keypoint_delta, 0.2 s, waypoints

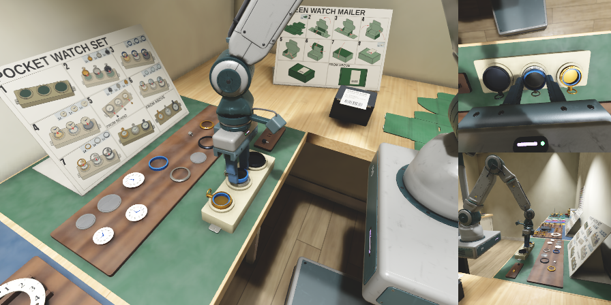R 29 405 425, 9 99 -6, -48 -1 -88, 43. Base. Camera 468, 1 64 77, 100 -2 0

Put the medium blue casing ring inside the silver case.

R500502499496500499500501507 B500500500
